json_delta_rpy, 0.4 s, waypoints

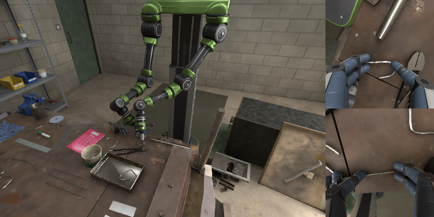R 556 -217 857, 3 -1 -100, 1 -100 1, 55, tips 0 -36 145, 12 36 147, -12 36 147. L 579 -109 857, -1 2 -100, 90 44 0, 41, tips 0 31 146, 12 -27 147, -12 -27 147. Camera 1288 271 1628, -79 -27 -55, -32 95 0

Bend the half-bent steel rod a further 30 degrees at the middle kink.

{"right": {"position": {"x": -1.1, "y": 1.0, "z": -9.2}, "rotation": {"roll": 0.7, "pitch": -0.1, "yaw": 2.1}, "grip": 0.47, "thumb": {"thumb_x": 0.0, "thumb_y": -2.4, "thumb_z": 0.4}, "index": {"index_x": 0.0, "index_y": -0.2, "index_z": 0.6}, "middle": {"middle_x": 0.0, "middle_y": 0.0, "middle_z": 1.7}}, "left": {"position": {"x": -2.3, "y": 0.9, "z": -8.4}, "rotation": {"roll": 0.3, "pitch": 0.8, "yaw": -1.0}, "grip": 0.31, "thumb": {"thumb_x": 0.0, "thumb_y": -0.6, "thumb_z": 0.5}, "index": {"index_x": 0.0, "index_y": 3.0, "index_z": 0.0}, "middle": {"middle_x": 0.0, "middle_y": 1.0, "middle_z": 0.0}}}
